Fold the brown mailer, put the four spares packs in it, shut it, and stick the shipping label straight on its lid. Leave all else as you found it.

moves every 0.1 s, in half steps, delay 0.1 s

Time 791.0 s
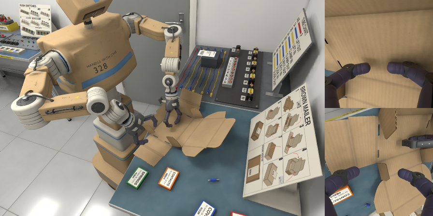C543 R477668390547584526554449567060t500462638i500538639e392602365 L503694421501591458563532570024t500520629i500480630e509612502

R482482484514524490500
R482484487513522491500 Lt500502503
R490488494508512495500
R498494499
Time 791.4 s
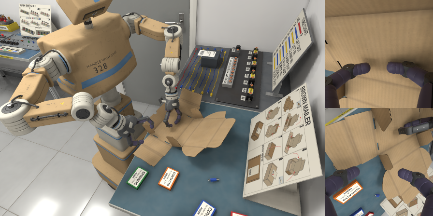C543 R474665386557579525561440552060t500462638i500538639e381605362 L503694421501591458564532570024t500520629i500480630e509612502

hold
R499498502500500500500
Rt500499500i500501500
Rt500487503i500513504
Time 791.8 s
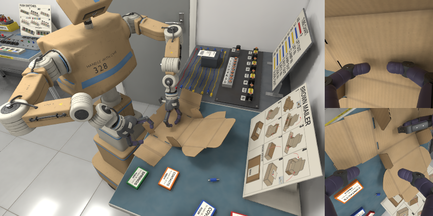C543 R474665386557578525561439551060t500462638i500538639e380605362 L503694421501591458564532570024t500520630i500480630e509612502

Rt500464501i500536503 L492512505497498505500t500503502
Rt500451494i500553494
Rt500454486i500548487 L494512506
Rt500474488i500531486
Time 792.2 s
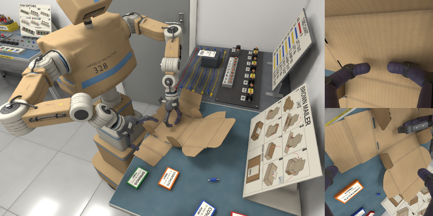C543 R474665386557578525561439551126t500419638i500581640e380605362 L503694421501591458563532571024t500520630i500480630e509612502

Rt500486491
Rt500490492
Rt500494495
Rt500498498
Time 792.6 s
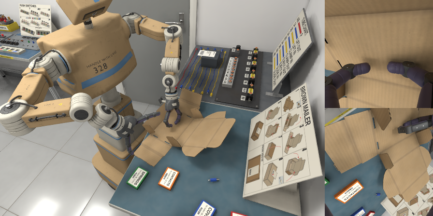C543 R474665386557578525561439551126t500399628i500602629e380605362 L503694421501591458563532571024t500520630i500480630e509612502

R500498504503502502500
R502502504515508507500 Lt500503503
R502506504524514511500t500500499
R502510504527514513500
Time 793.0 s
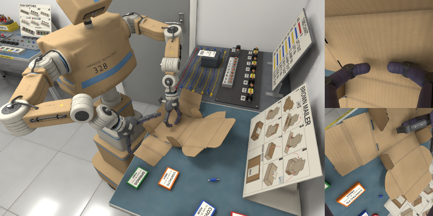C543 R474666386556578528565438544126t500399627i500602629e380605362 L503694421501591458563532571024t500520630i500480630e509612502

R502510504529514514500
R502508504529516514500
R501508506527516513500
R502508504527514513500
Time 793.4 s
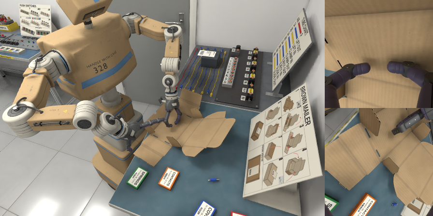C543 R475668387552576539575438522126t500399627i500602629e383608363 L503694421501591458563532571024t500520631i500480630e509612502

R502510504527514513500
R502510504527514513500
R502508504527514513500
R502508504529516514500
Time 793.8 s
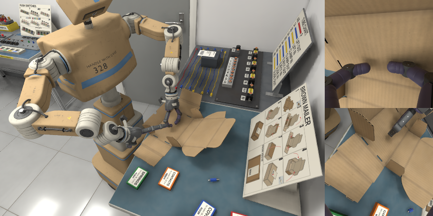C543 R475671387549572550582443501126t500399627i500602629e386611363 L503694421501591458563532571024t500520631i500480630e509612502

R501510506529516514500
R501510506529516514500
R501510503527514513500
R501508503527514513500
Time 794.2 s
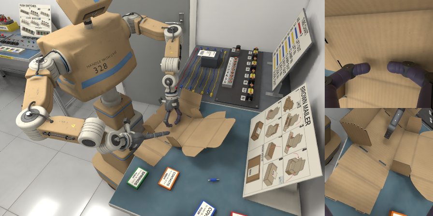C543 R476673388548565559587454479126t500399627i500602629e389615364 L503694421501591458563532571024t500520631i500480630e509612502

R501508506527514513500
R501510506527516513500
R501510506527516513500
R501510506529514514500
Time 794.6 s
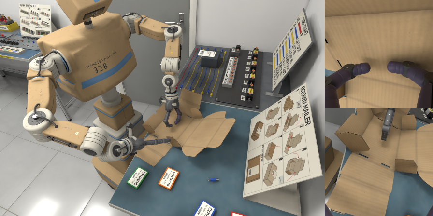C543 R476675388549557566587467464126t500399627i500602629e391619366 L503694421501591458563532571024t500520631i500480630e509612502

R502510504527514513500
R501510506527516513500
R504516509527516513500
R513536520526514512500
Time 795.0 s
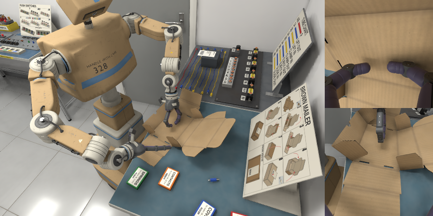C543 R477678389552546572584488447126t500399627i500602629e394624368 L503694421501591458563532571024t500520631i500480630e509612502

R522554533520510510500
R528568542e541538533
R534568547502502501500
R534544550
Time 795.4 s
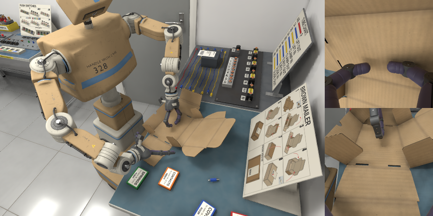C543 R482691396553541574581500442126t500399627i500602629e400632373 L503694421501591458563532571024t500520631i500480630e509612502

R533516549 Lt500504502
R530504545
R524500537
R512496519
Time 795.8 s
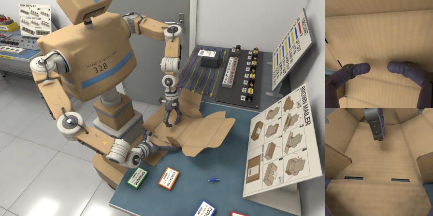C543 R489695405553541574581500442126t500399627i500604628e406637379 L503693421501591458563532571025t500521631i500480630e509612502

R502494511 Lt500503502
Ri500498502
Ri500497502
R499492509t500509508i500488508
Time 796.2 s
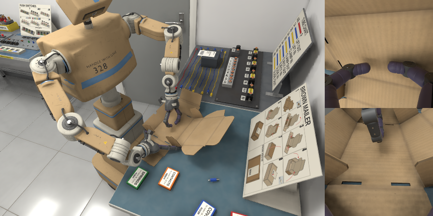C543 R490696406554541573580500440126t500399627i500604627e406638379 L503693421501591458563532571025t500521631i500480630e509612502

R496486507t500512511i500485510
R494482506t500499500i500487509
R496482507t500504502i500492506 Lt500502502
R497484508t500514507i500478512
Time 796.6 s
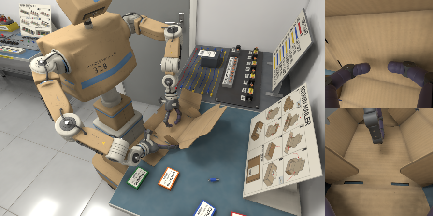C543 R490694405554541573580500441126t500403631i500595633e405637378 L503693421501591458563532571025t500521631i500480630e509612502

R496482507t500527513i500461516
R497482505t500525511i500459515
R499484509t500528511i500456510
R501486510t500535511i500451507
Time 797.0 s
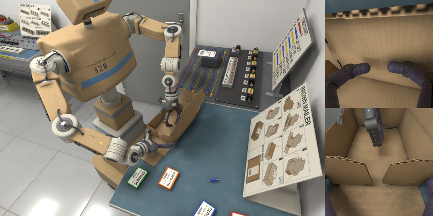C543 R489691404555541573580499440126t500421640i500574644e403637376 L503694421501591458563532571024t500521631i500480630e509612502

R499486509t500534510i500455506
R499484509t500530509i500460506
R502482508t500522507i500471507
R501482506t500514505i500481506
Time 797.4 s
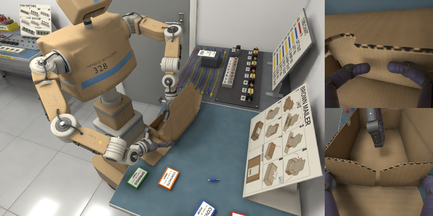C543 R488690404554541574581500441126t500425645i500571646e403636376 L503693421501591458563532571024t500521631i500480630e509612502

R501482506t500509504i500487505
R502482504t500506503i500491504
R502484501t500504502i500494503
R500484500t500503501i500496501
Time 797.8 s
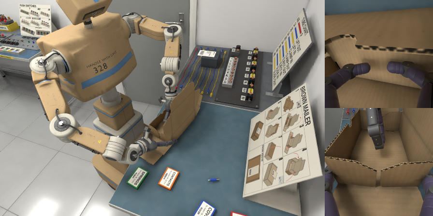C543 R488689404553541574581500441126t500424645i500574646e402635375 L503693422501591458563532571024t500520630i500480630e509612502

Rt500502501i500497501
R499488502i500498501
R497488501t500502501i500499501
R497490501t500502501
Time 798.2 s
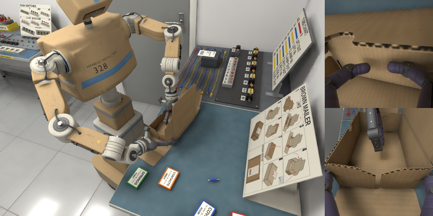C543 R488688404554541574581500441126t500422644i500576645e401635375 L503694421501591458563532571024t500520630i500480630e509612502

R497494501
R496496500t500502501i500497501
R497502501
R497506501
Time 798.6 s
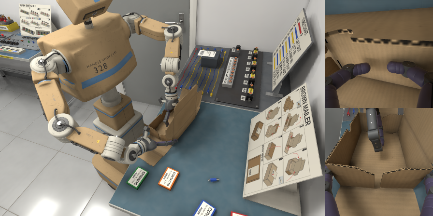C543 R488687403554541574581499441126t500420644i500578644e401634374 L503694422501591458563532571024t500520630i500480630e509612502

R497508501t500506502i500492503 Lt500503502
R497508501t500510503i500486505
R498506503t500514505i500480507
Rt500519506i500471508
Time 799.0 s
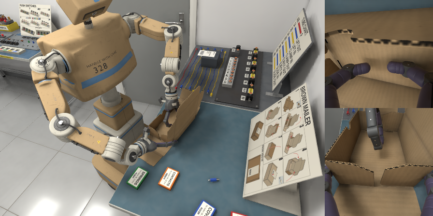C543 R488688403554541574581499441126t500422644i500577644e402635375 L503694421501591458563532571024t500520630i500480630e509612502

Rt500522507i500466508
Rt500514505i500481505
Rt500508503i500490503 L496500507t500504502i500499500
Rt500502501i500498501 L501464510
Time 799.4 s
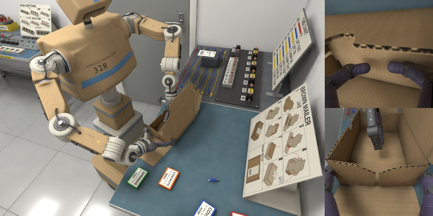C543 R487688403554541574581499441126t500424645i500571647e402635375 L503693422501591458563532571025t500521631i500480630e509612502

Rt500499499i500501500 L510426518t500504502
Rt500499499i500503500 L523408531493500503500t500499499
L533416545491502504500t500497498
L542426560488504504500
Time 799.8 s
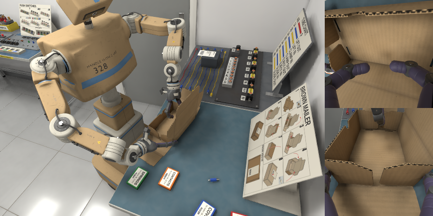C543 R488689403554541574581499441126t500418642i500579645e402635375 L506679426499589455562535570028t500524632i500479630e513606508

Rt500504502i500493503 L549440569487504506500e542478598
Rt500505502i500491503 L553456574486506508500e537488606
Rt500506502i500490504 L557468579483506508500
Rt500507502i500489504 L558480584481506507500
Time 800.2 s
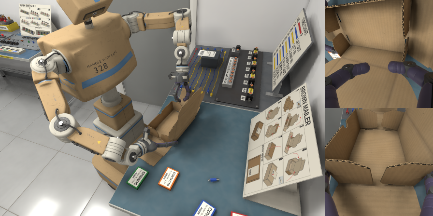C543 R488689403554541574581499441126t500418641i500579644e402635375 L517668440494584446563545563026t500522631i500479630e522601529

Rt500505502i500492503 L558488584481508507500
Rt500509505i500484506 L558492584480508509500
Rt500516507i500473508 L549494572483506508500
Rt500523508i500463508 L526494540
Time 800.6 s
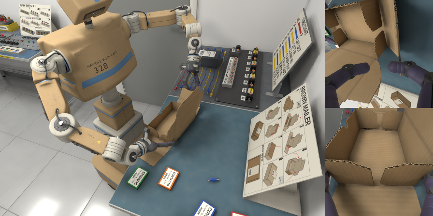C543 R488689403554541574581499441126t500419642i500577645e402635375 L530665458487575435563557553026t500522631i500479630e525605554

Rt500518506i500471506 L507498511
Rt500513505i500482505 L498498499
Rt500508504i500489504
Rt500506503i500494503
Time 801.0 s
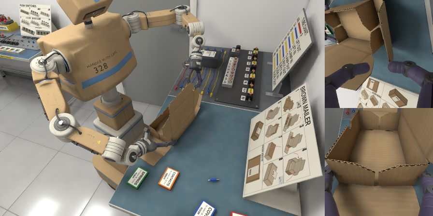C543 R488688403554541574581499441126t500423644i500570647e402635375 L532665461485573434563559551026t500522631i500479630e524606560

Rt500504502i500496502
Rt500503501i500497501 L496496502
Rt500503501i500497501
Rt500503501i500497501
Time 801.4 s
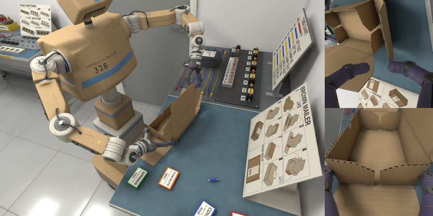C543 R487689403554541574581499442126t500421644i500574646e402635375 L531665461485574434563559551026t500522631i500479630e524606560

Rt500503501i500496501
Ri500496502
hold
Ri500495502
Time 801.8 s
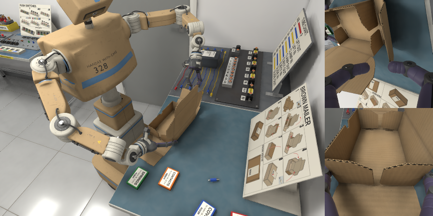C543 R488689403554541574581499442126t500419643i500578645e402635375 L531665461485574434563559551026t500522631i500479630e524606560

Rt500503502
hold
hold
hold
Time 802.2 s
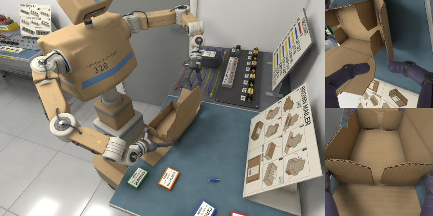C543 R488689403554541574581499442126t500418642i500578645e402635375 L531665461485574434563559551026t500522631i500479630e524606560

hold
L518520521496502502500
L536542540491504506500
L545554548489506507500
L540556542490506505500
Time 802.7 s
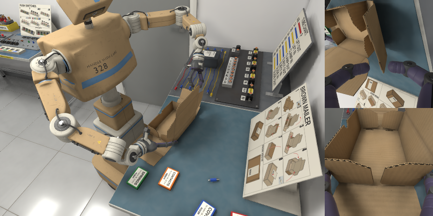C543 R488689403553541574581499442126t500418642i500578644e402635375 L535670465483571432562561549026t500522631i500479630e523609563

L523564524492504505500
L505566503495502504500
L487532483496500502500e505516477
L476490471
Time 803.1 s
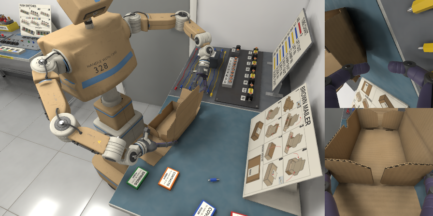C543 R488689403553541574581500442126t500418642i500578644e402635375 L541682470477567429561566543026t500522631i500479630e523617563

L469464464498500499500
L466456457497502501500
L459458445495502504500
L452468437494502506500
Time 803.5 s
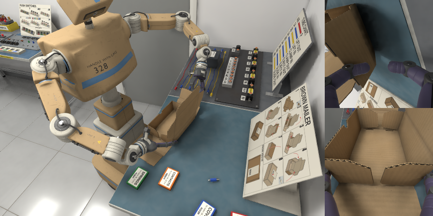C543 R488689403553541574581500442126t500418642i500579644e402635375 L536679462476565428561568541026t500522631i500479630e524615560

L447486431492502505500
L447504434492502505500
L456514446
L465520461500500500500i500500501
